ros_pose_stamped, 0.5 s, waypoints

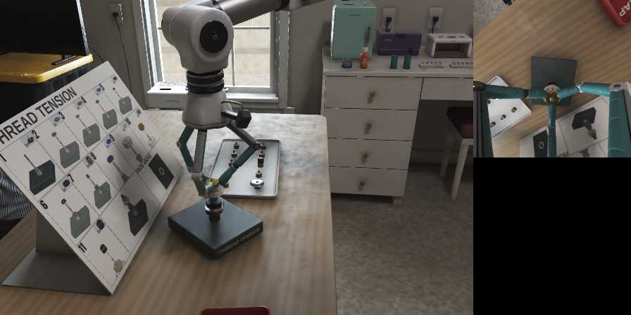R 570 -43 77, 0 0 -100, 81 58 0, 20, tips 0 -17 167, 14 8 167, -14 8 168. Base. Camera 300 582 494, 30 -84 -45, -95 -32 -3
pose: {position: {x: 0.5702, y: -0.0427, z: 0.0771}, orientation: {x: -0.457, y: -0.889, z: -0.001, w: 0.000}}
gripper: {position: 0.0198}
thumb: {thumb_x: 0.0000, thumb_y: -0.0167, thumb_z: 0.1673}
index: {index_x: 0.0144, index_y: 0.0081, index_z: 0.1671}
middle: {middle_x: -0.0137, middle_y: 0.0076, middle_z: 0.1675}
base: {forward: 0.0000, left: 0.0000, turn_left: 0.000}

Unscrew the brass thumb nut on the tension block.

pose: {position: {x: 0.5700, y: -0.0423, z: 0.0779}, orientation: {x: -0.804, y: -0.595, z: -0.002, w: 0.001}}
gripper: {position: 0.0266}
thumb: {thumb_x: 0.0000, thumb_y: -0.0189, thumb_z: 0.1668}
index: {index_x: 0.0171, index_y: 0.0096, index_z: 0.1668}
middle: {middle_x: -0.0169, middle_y: 0.0092, middle_z: 0.1667}
base: {forward: -0.0001, left: -0.0001, turn_left: 0.000}
